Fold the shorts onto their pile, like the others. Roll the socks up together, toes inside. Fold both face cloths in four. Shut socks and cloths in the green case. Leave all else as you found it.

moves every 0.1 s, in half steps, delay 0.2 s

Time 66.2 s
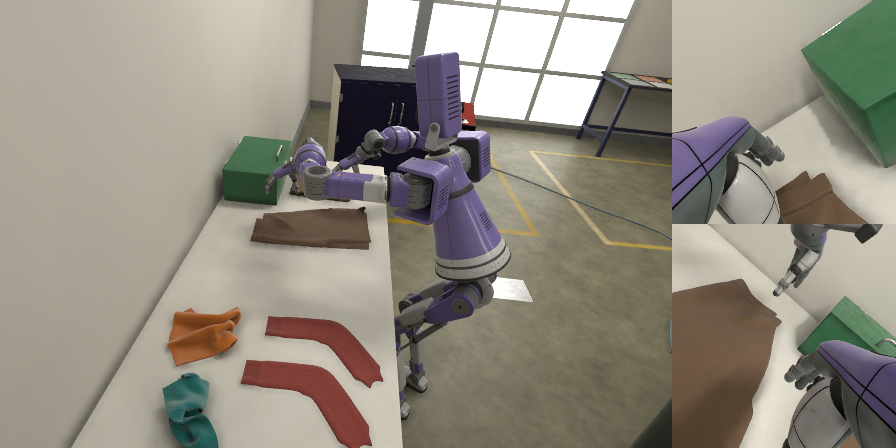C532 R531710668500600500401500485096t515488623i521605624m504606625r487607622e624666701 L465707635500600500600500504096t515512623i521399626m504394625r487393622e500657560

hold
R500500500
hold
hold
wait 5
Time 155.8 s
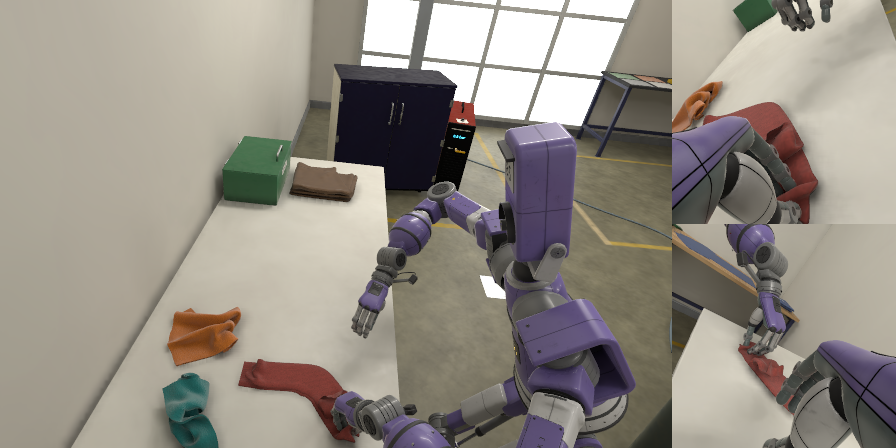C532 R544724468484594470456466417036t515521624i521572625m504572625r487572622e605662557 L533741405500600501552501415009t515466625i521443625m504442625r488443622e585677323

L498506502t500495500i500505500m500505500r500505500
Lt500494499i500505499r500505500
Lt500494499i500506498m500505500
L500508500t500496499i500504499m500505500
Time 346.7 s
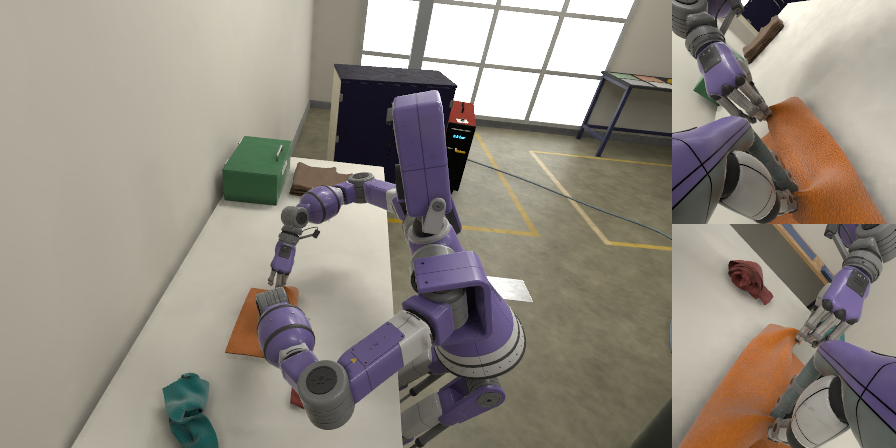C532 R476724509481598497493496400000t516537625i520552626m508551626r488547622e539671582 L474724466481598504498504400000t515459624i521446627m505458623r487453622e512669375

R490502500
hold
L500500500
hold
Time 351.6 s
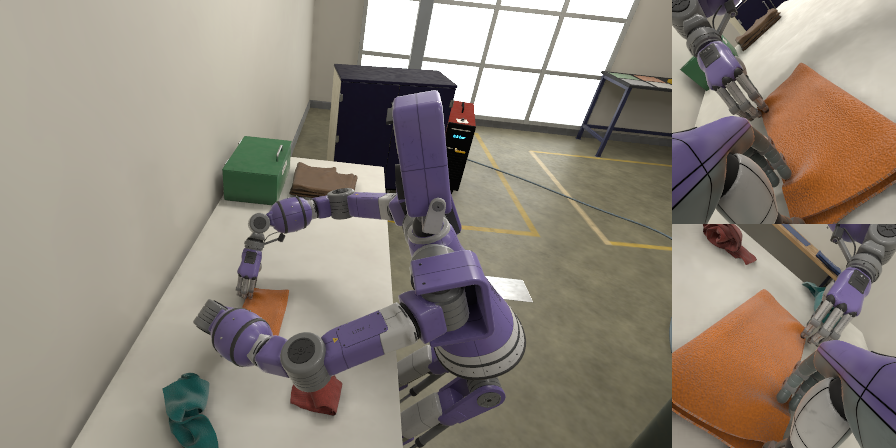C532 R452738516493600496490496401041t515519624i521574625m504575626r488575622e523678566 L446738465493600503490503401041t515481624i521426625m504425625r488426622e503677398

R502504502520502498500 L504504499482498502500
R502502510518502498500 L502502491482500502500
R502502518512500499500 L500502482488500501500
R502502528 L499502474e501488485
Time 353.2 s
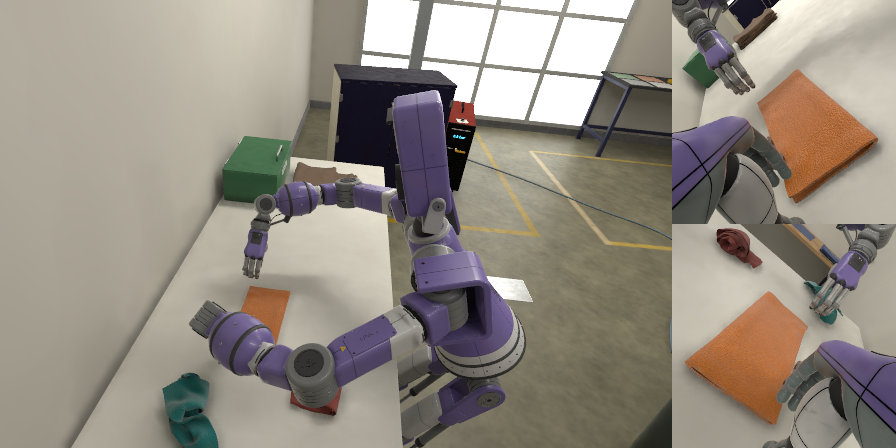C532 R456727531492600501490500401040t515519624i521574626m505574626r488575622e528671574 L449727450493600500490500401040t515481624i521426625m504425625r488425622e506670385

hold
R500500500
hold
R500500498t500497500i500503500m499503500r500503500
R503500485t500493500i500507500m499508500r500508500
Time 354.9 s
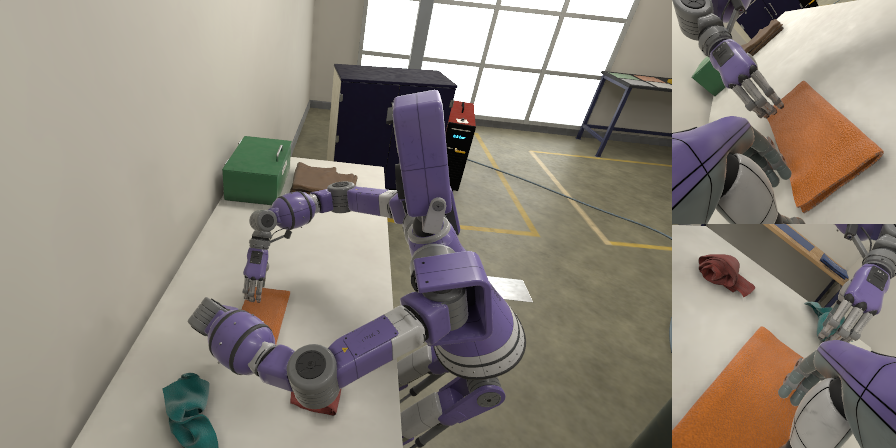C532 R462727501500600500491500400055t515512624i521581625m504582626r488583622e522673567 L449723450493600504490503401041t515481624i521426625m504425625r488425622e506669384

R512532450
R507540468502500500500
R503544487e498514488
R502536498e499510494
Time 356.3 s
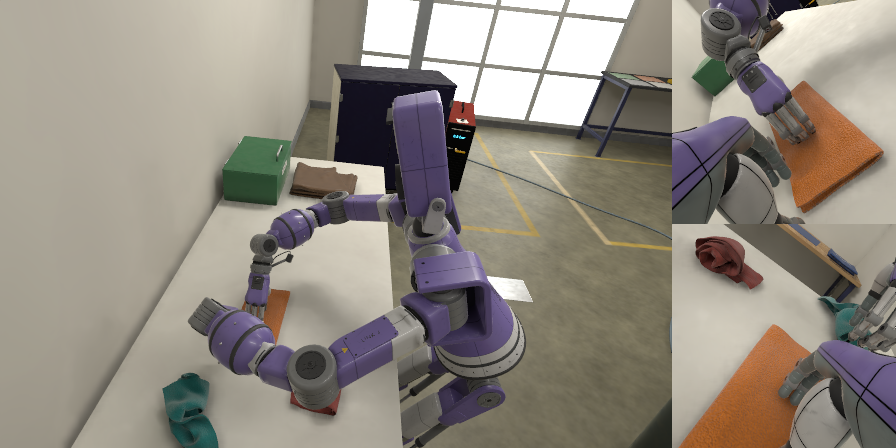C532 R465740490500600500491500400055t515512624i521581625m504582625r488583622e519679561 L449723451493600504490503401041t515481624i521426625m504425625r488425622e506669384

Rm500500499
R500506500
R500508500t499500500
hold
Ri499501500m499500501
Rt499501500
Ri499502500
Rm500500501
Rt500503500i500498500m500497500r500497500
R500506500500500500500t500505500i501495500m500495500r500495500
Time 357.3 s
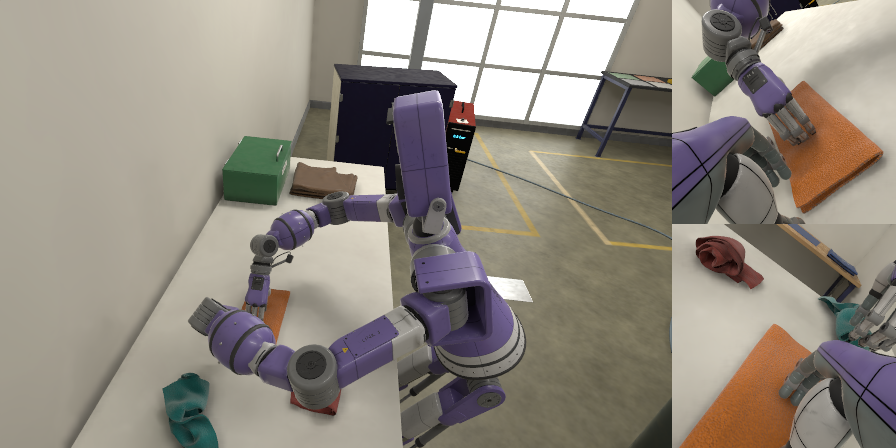C532 R465740490500600500491500400055t515511624i520581625m504582625r488582622e519679560 L449723451493600504490503401041t515481624i521426625m504425625r488425622e506669384

Rr500495500
R500508502500500500500t500505500i500495500m500495500r500495500
Rt500505500i500495500m500495500r500495500
Rm500495500r500495500
Rt500505500i500495500m500495500r500495500
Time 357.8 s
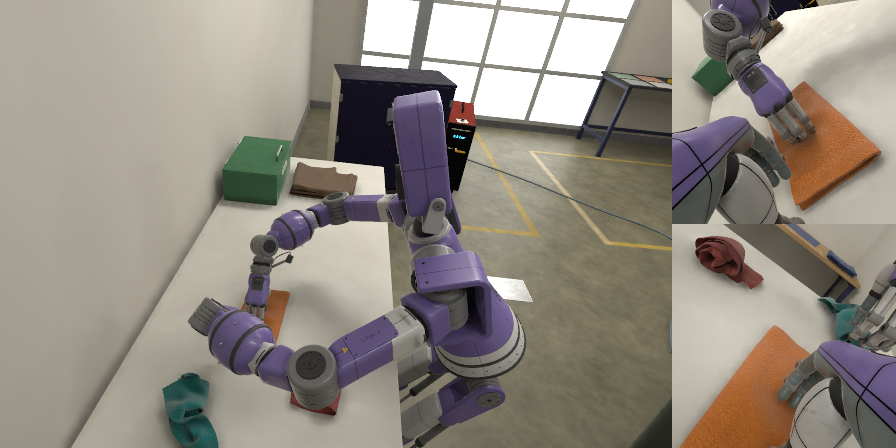C532 R465740489500600500491500400047t515514624i521577625m504577625r488576622e519680560 L449723451493600504490503401041t515481624i521426625m504425625r488425622e506669384

Ri500496500m500495500r500495500
R500508502500500500500t500505500i500496500m500496500r500495500
Rt500505500i500496500m500496500r500495500
Rt500506500i500496500m500496500r500495500
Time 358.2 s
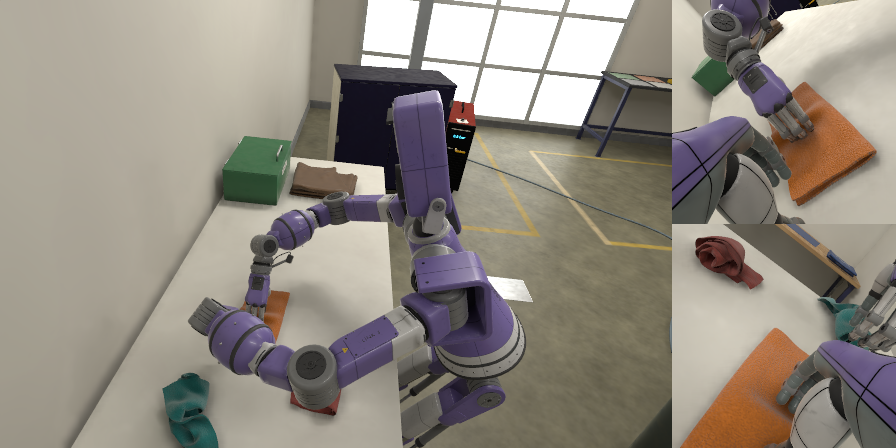C532 R465740489500600500491500400040t515517624i521572625m504571625r488570622e519680560 L449723451493600504490503401041t515481624i521426625m504425625r488425622e506669384

Ri500495500m500496500r500495500
R500508502498500498500t501506500i500495500m500495500r500495500
Rt501506500i500495500r500495500
R500508502t501507500i500494500m500495500r500495500
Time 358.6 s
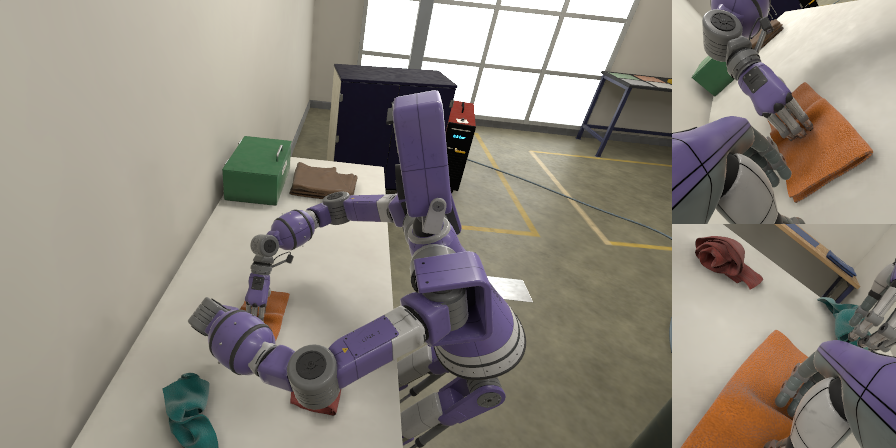C532 R465740489500600499491499400032t514520625i521568625m504567625r488563622e519680561 L449723451493600504490503401041t515481624i521426625m504425625r488425622e506669384

Rt500507500i500494500m500495500r500495500
Rt500507500i500493500m500495500r500495500
R500508502498500500500t500507500i500493500m500495500r500495500
Rt500506499i500493499m500495500r500494500
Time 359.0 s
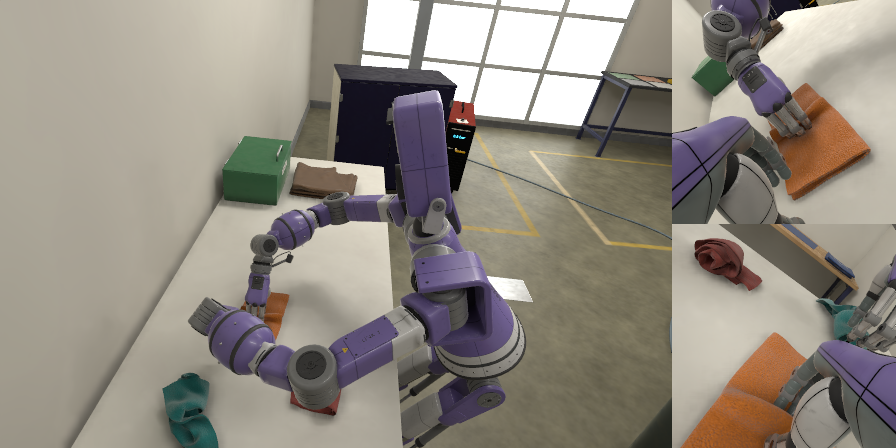C532 R465740489500600498491498400021t515526625i521563626m504561625r488557622e519680561 L449723451493600504490503401041t515481624i521426625m504425625r488425622e506669384

Rt500508499i500492499m500495500r500494500
R500510502498500500500t500503499i500492499m500494499r500494499
R500508502i500493499m500494499r500495499
Ri500492498m501494499
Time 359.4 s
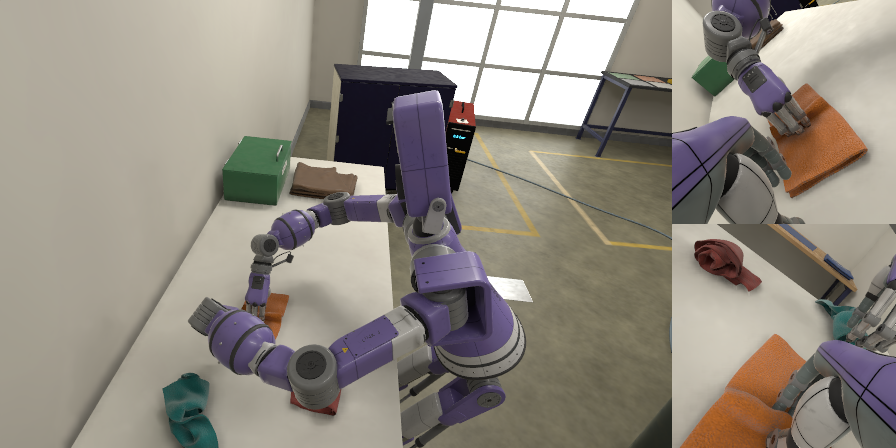C532 R465740489500600497491497400012t515529625i521557626m504556626r487551622e520680561 L449723451493600504490503401041t515481624i521426625m504425625r488425622e506669384

Ri500493499m501494500
Ri500498500m500494500
R501510504i499498499m500496499
Rt502519495i498490496m500495497
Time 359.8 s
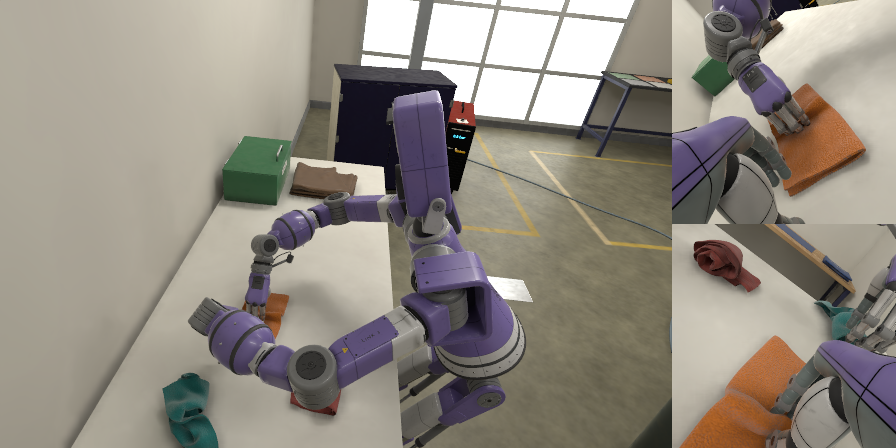C532 R465740489499600496491496400010t515528625i522552626m504552626r487547622e520680561 L449723450493600504490503401041t515481624i521426625m504425625r488425622e506669384

Rt504532488i498482492m501491494
Rt505541482i498477489m501488493
hold
hold
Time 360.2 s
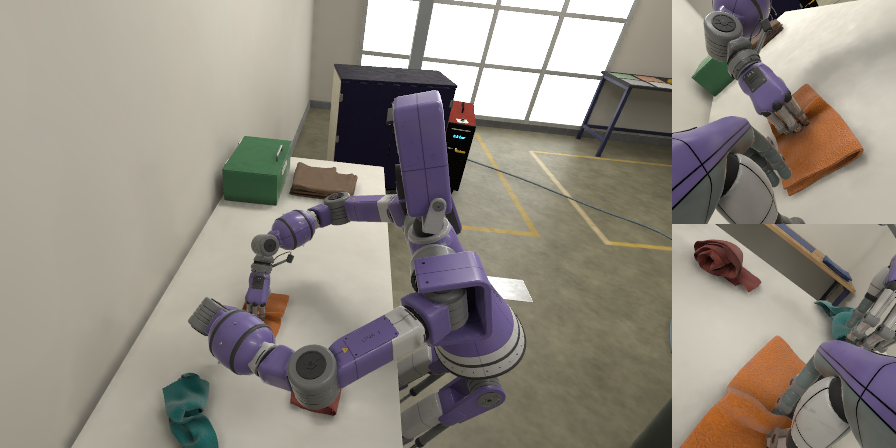C532 R465740490499600496491496400005t514531624i520550625m503550625r487547621e520680561 L449723451493600504490503401041t515481624i521426625m504425625r488425622e506669384

R500498500t506539482i498478489m503489495
R500488500i498477489
R500474500t506540481m503488494
R500460500i497476488
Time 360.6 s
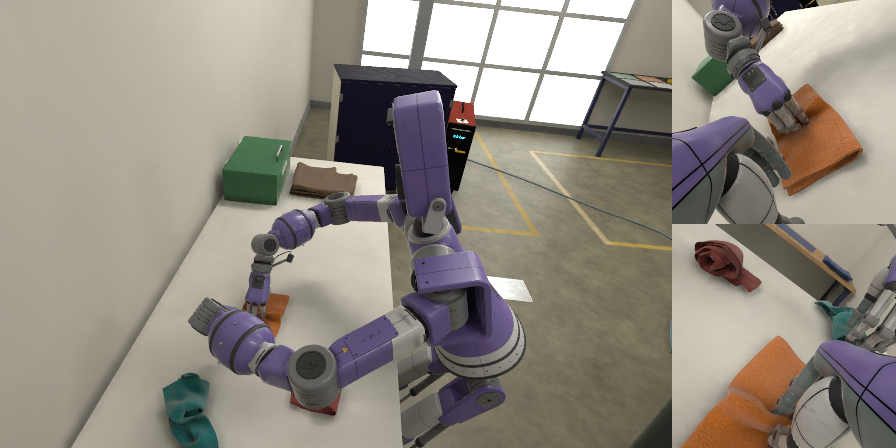C532 R465739490500600497491497400003t514532624i521550626m502549625r487547621e520680561 L449723451493600504490503401041t515481624i521426625m504425625r488425622e506669384

R500454500m502488494
R500454500
R500456502
R498454502500502498500t506541481m503487493
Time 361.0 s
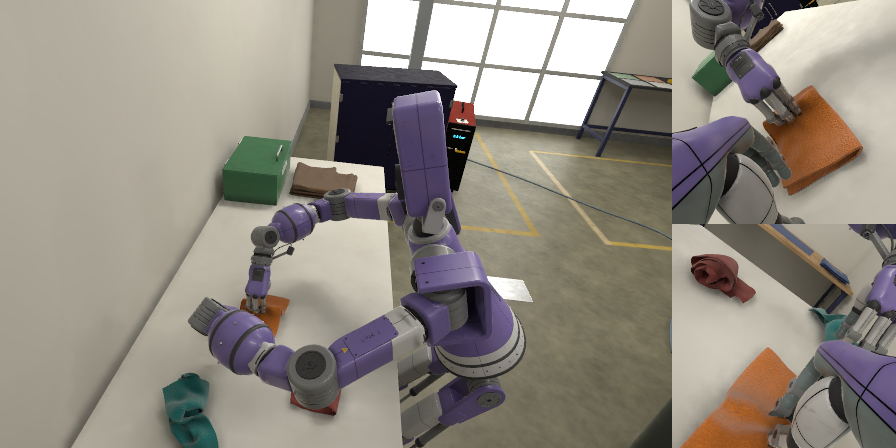C532 R465731490499600497491496400003t514532624i522549625m503549626r487547621e520677563 L449723451493600504490503401041t515481624i521426625m504425625r488425622e506669384

R498456502
R498454502500504500500e498474509
R501456504500504500500e501472512
R499456506500504500500
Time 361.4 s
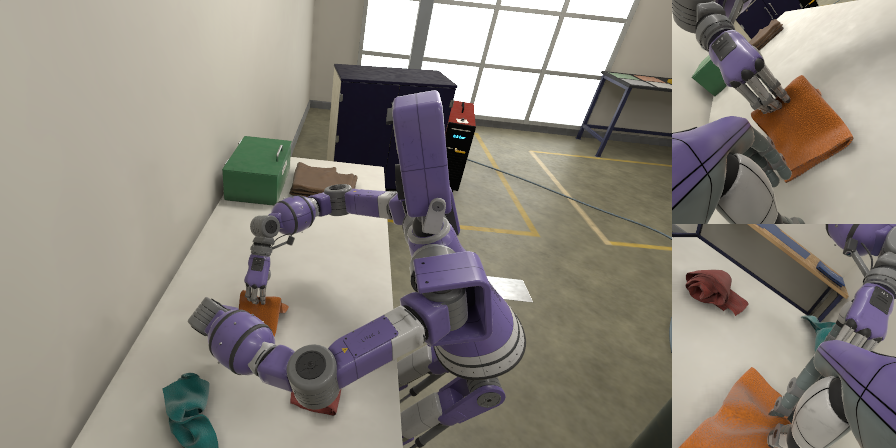C532 R465722490500600496490496401002t514532625i522549625m503549626r487547621e519674564 L449723451493600504490503401041t515481624i521426625m504425625r488425622e506669384

R500458508
R500456508500504500500
R500462508
R498464509500504500500
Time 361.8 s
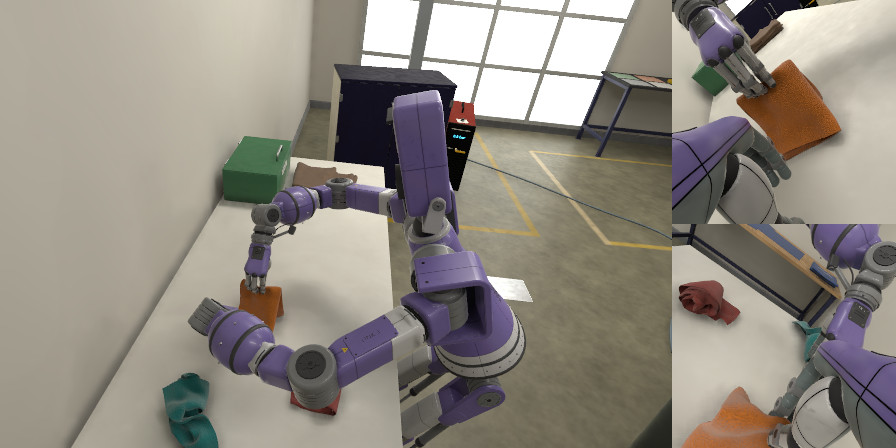C532 R465713492499600496487496401002t514532625i522549625m503549626r487547621e519669566 L449723451493600504490503401041t515481624i521426625m504425625r488425622e506669384

R499474506
R501482504
hold
hold
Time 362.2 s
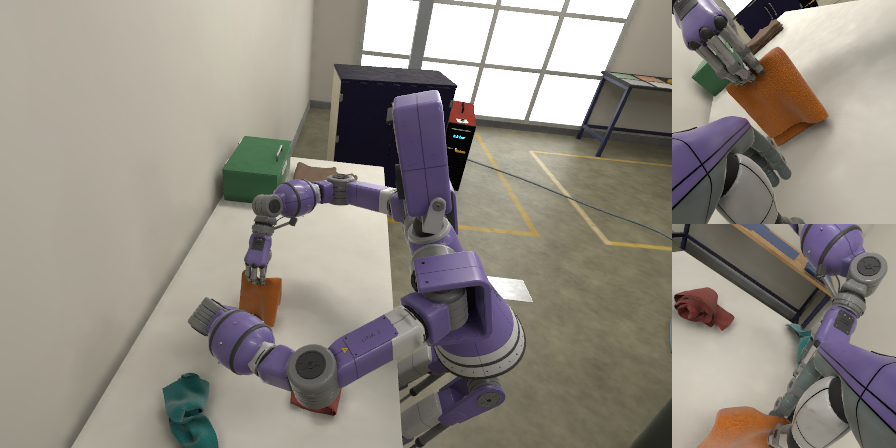C532 R465706493499600497485496401002t513532625i522549625m503549626r487547621e520666568 L449723451493600504490503401041t515481624i521426625m504425625r488425622e506669384

hold
hold
hold
hold
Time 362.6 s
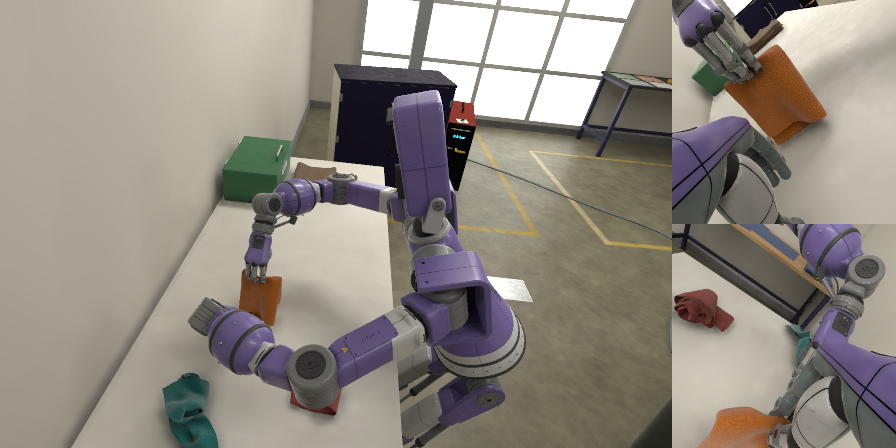C532 R464706493499600497485496401002t513532625i522549625m503549626r487547621e520665568 L449723451493600504490503401041t515481624i521426625m504425625r488425622e506669384

hold
hold
hold
hold
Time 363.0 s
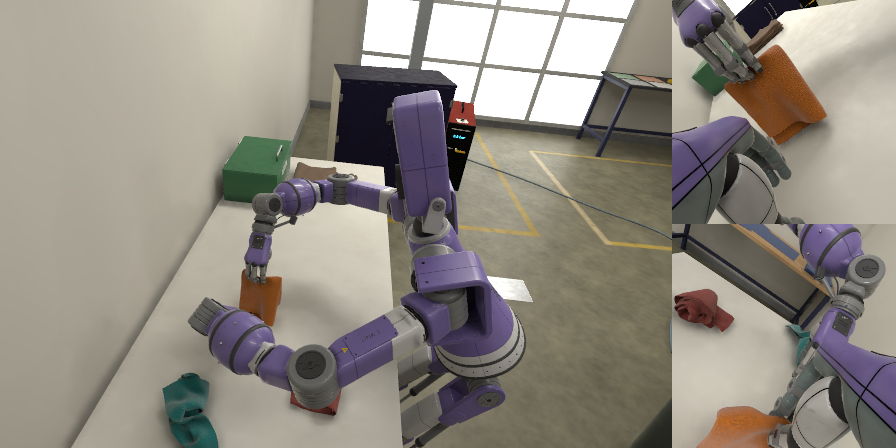C532 R464706493499600497485496401002t513532625i522549625m503549626r487547621e520665568 L449723451493600504490503401041t515481624i521426625m504425625r488425622e506669384

hold
hold
hold
hold
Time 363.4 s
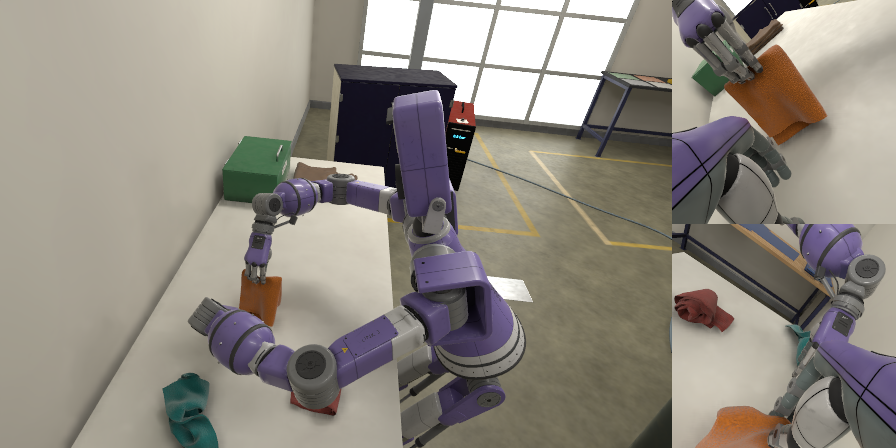C532 R465706493499600497485496401002t513532625i522549625m503549626r487547621e520665568 L449723451493600504490503401041t515481624i521426625m504425625r488425622e506669384

hold
hold
hold
hold
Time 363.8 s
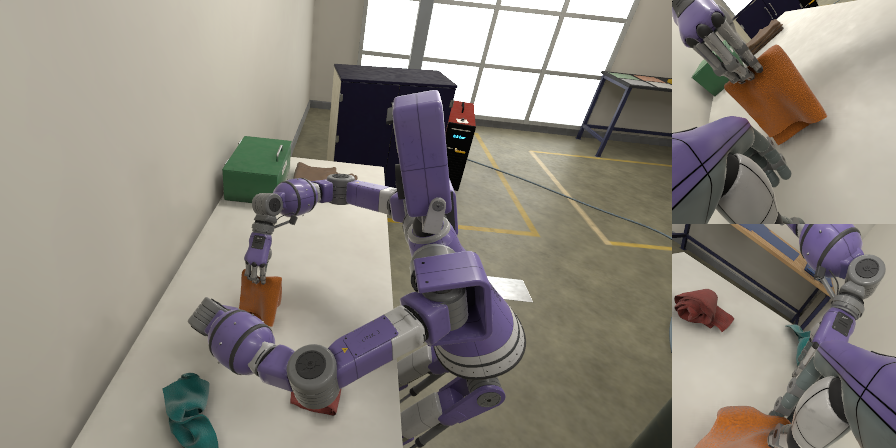C532 R465706493499600497485496401002t513532625i522549625m503549626r487547621e520665568 L449723451493600504490503401041t515481624i521426625m504425625r488425622e506669384

R508498519502508500500
R520496539502516500500
R533494560503524497500
R542494575503530497500
R546494582505532497500e577476563
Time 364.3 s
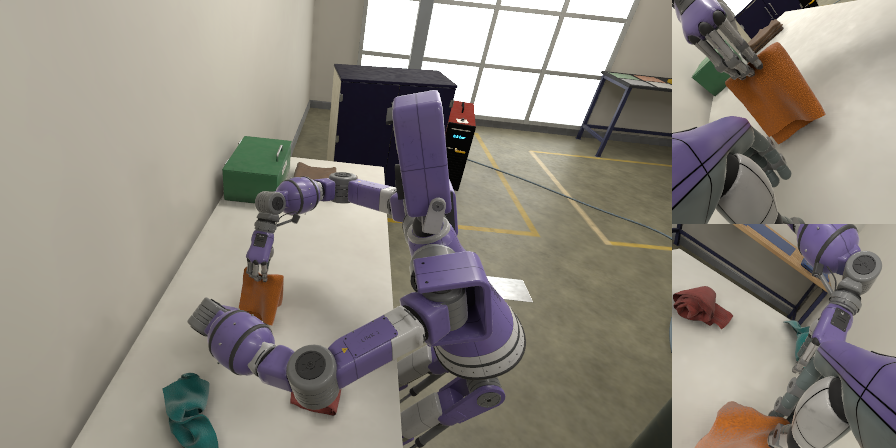C532 R466705497499600498480497402002t513532625i522549625m503549626r487547621e523665571 L449723450493600504490503401041t515481624i521426625m504425625r488425622e506669384

R548494580505532497500
R549494577505532495500
R552496579505532495500
R551498577505532497500
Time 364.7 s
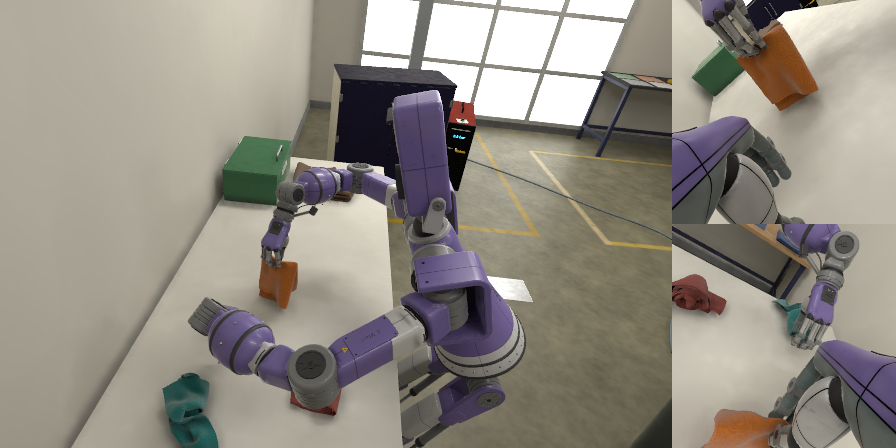C532 R475704513501600501459501409002t512532625i522549625m503549626r487547621e538661584 L449723451493600504490503401041t515481624i521426625m504425625r488425622e506669384

R551498577505534497500
R553496577505534497500
R555498574505532495500
R557500576505534493500
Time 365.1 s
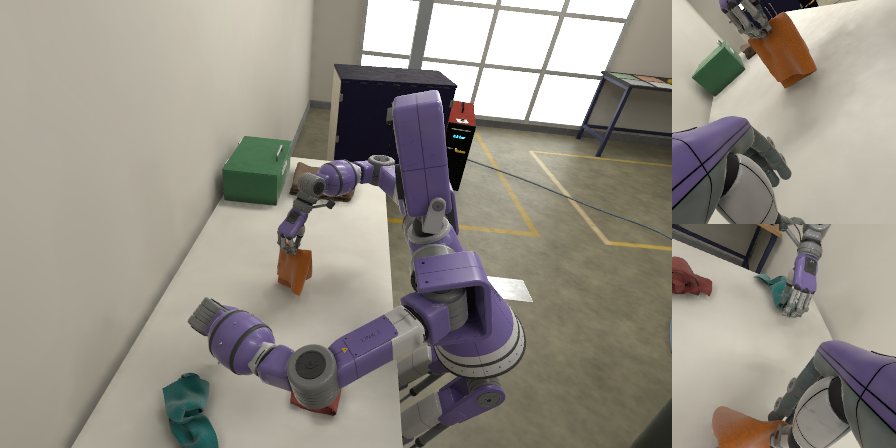C532 R486703530504600504438505422002t511532625i521548625m503549626r487547621e557656592 L449723451493600504490503401041t515481624i521426625m504425625r488425622e506669384

R559500573505534493500
R560500571506532491500
R562500569504532489500
R564500568504534489500t509542481e586474490
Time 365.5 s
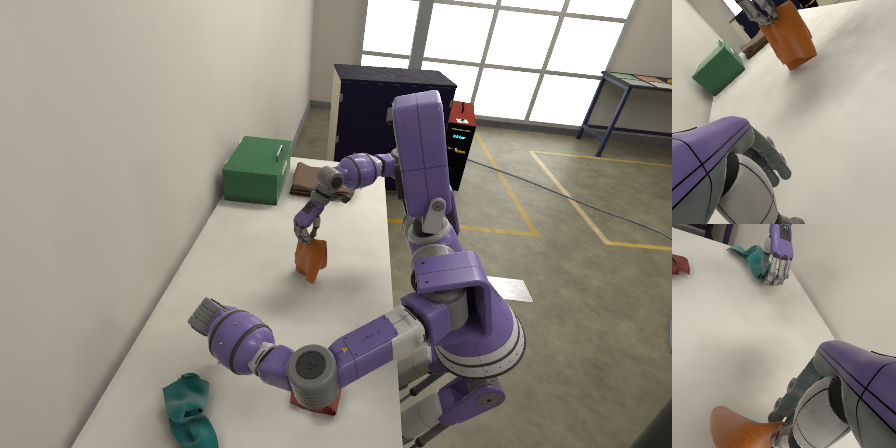C532 R498703545508599506421510439002t510532625i521547625m503550626r487547621e576649595 L449723451493600504490503401041t515481624i521426625m504425625r488425622e506669384

R565502566504534491500
R566502568504534491500
R565502566504532489500
R562502569504532491500
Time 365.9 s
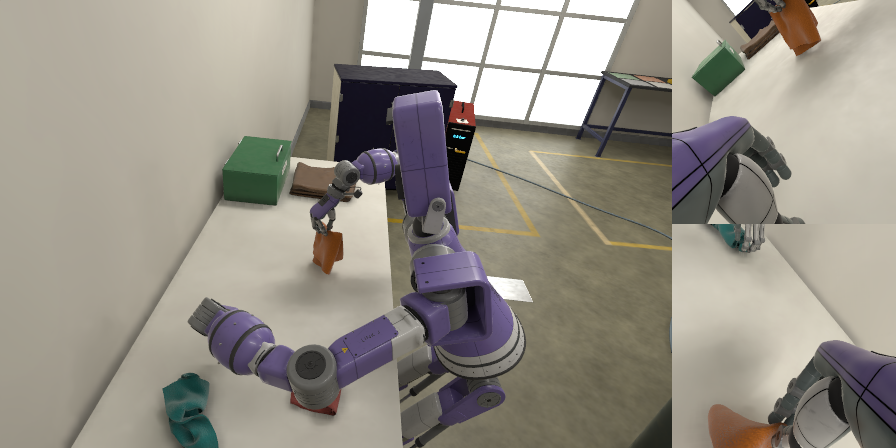C532 R511703560516599505410517460002t509532625i521547624m503550627r487547621e594643593 L449723451493600504490503401041t515481624i521426625m504425625r488425622e506669384

R560502569504532491500e562482473
R558504571504532489500
R554504572504530489500
R547512568501524487500
